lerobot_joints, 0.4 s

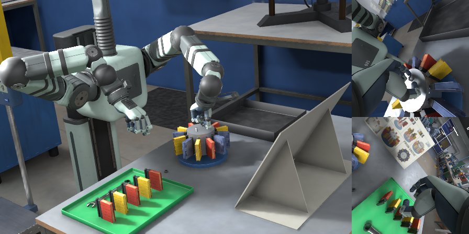R joints 160 60 49 132 71 -3 -22, 428 -274 181, 2 1 -100, 100 -3 2, 13, tips 14 21 90, 14 58 91, 5 36 62, -8 34 55. L joints 122 -18 20 56 -33 -104 -145, 460 3 104, 0 1 -100, 89 -46 -1, 12, tips 14 -22 90, 14 -57 91, 6 -36 62, -8 -34 55. Torso joints 597. Base. Camera 1416 -1276 784, -60 71 -37, 79 61 -9
{"right_j1.pos": 160.5, "right_j2.pos": 60.3, "right_j3.pos": 48.6, "right_j4.pos": 131.8, "right_j5.pos": 71.2, "right_j6.pos": -3.0, "right_j7.pos": -22.1, "right_grip.pos": 17, "right_thumb_x.pos": 13.9, "right_thumb_y.pos": 21.1, "right_thumb_z.pos": 90.3, "right_index_x.pos": 14.1, "right_index_y.pos": 58.0, "right_index_z.pos": 91.4, "right_middle_x.pos": 4.9, "right_middle_y.pos": 36.4, "right_middle_z.pos": 62.1, "right_ring_x.pos": -8.1, "right_ring_y.pos": 33.9, "right_ring_z.pos": 55.3, "left_j1.pos": 121.9, "left_j2.pos": -18.4, "left_j3.pos": 19.9, "left_j4.pos": 56.2, "left_j5.pos": -32.6, "left_j6.pos": -103.7, "left_j7.pos": -144.8, "left_grip.pos": 14, "left_thumb_x.pos": 14.3, "left_thumb_y.pos": -22.3, "left_thumb_z.pos": 90.3, "left_index_x.pos": 14.3, "left_index_y.pos": -56.7, "left_index_z.pos": 91.4, "left_middle_x.pos": 5.6, "left_middle_y.pos": -36.3, "left_middle_z.pos": 62.3, "left_ring_x.pos": -8.1, "left_ring_y.pos": -33.8, "left_ring_z.pos": 55.1, "t1.pos": 596.9, "forward.pos": 0.0, "left.pos": 0.0, "turn_left.pos": 0.0}

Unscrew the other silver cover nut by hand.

{"right_j1.pos": 160.4, "right_j2.pos": 60.3, "right_j3.pos": 48.5, "right_j4.pos": 131.7, "right_j5.pos": 71.2, "right_j6.pos": -3.0, "right_j7.pos": -22.1, "right_grip.pos": 17, "right_thumb_x.pos": 13.9, "right_thumb_y.pos": 21.1, "right_thumb_z.pos": 90.4, "right_index_x.pos": 13.9, "right_index_y.pos": 58.5, "right_index_z.pos": 91.9, "right_middle_x.pos": 4.8, "right_middle_y.pos": 36.6, "right_middle_z.pos": 61.9, "right_ring_x.pos": -8.1, "right_ring_y.pos": 33.9, "right_ring_z.pos": 55.3, "left_j1.pos": 121.3, "left_j2.pos": -16.6, "left_j3.pos": 21.7, "left_j4.pos": 56.5, "left_j5.pos": -29.5, "left_j6.pos": -103.0, "left_j7.pos": -142.2, "left_grip.pos": 5, "left_thumb_x.pos": 14.3, "left_thumb_y.pos": -26.7, "left_thumb_z.pos": 90.3, "left_index_x.pos": 14.6, "left_index_y.pos": -51.8, "left_index_z.pos": 91.6, "left_middle_x.pos": 5.6, "left_middle_y.pos": -36.4, "left_middle_z.pos": 61.8, "left_ring_x.pos": -8.1, "left_ring_y.pos": -33.8, "left_ring_z.pos": 54.9, "t1.pos": 596.9, "forward.pos": 0.1, "left.pos": 0.0, "turn_left.pos": 0.0}
